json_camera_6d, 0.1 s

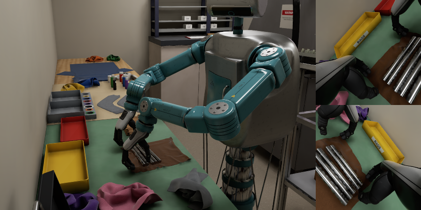R -121 154 1327, 23 87 44, -80 42 -41, 45, tips 14 17 124, 21 77 125, 4 77 126. L -66 212 1148, 30 89 35, 94 -34 8, 45, tips 15 -17 124, 21 -77 125, 4 -77 125. Base. Camera 589, 0 -95 -31
{"right": {"position": [-0.121, 0.154, 1.327], "rotation": [0.546, 0.254, -0.799, -0.805, 0.425, -0.415], "gripper": 0.045, "thumb": [0.014, 0.017, 0.124], "index": [0.021, 0.077, 0.125], "middle": [0.004, 0.077, 0.126]}, "left": {"position": [-0.066, 0.212, 1.148], "rotation": [-0.194, -0.299, 0.934, 0.935, -0.344, 0.084], "gripper": 0.045, "thumb": [0.015, -0.017, 0.124], "index": [0.021, -0.077, 0.125], "middle": [0.004, -0.077, 0.125]}, "base": [0.000, 0.000, 0.000]}

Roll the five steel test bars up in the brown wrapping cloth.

{"right": {"position": [-0.119, 0.164, 1.329], "rotation": [0.532, 0.257, -0.807, -0.805, 0.449, -0.387], "gripper": 0.046, "thumb": [0.015, 0.017, 0.124], "index": [0.021, 0.077, 0.125], "middle": [0.004, 0.077, 0.126]}, "left": {"position": [-0.065, 0.221, 1.151], "rotation": [-0.206, -0.298, 0.932, 0.930, -0.357, 0.091], "gripper": 0.045, "thumb": [0.015, -0.017, 0.124], "index": [0.021, -0.076, 0.125], "middle": [0.004, -0.077, 0.125]}, "base": [0.000, 0.000, 0.000]}
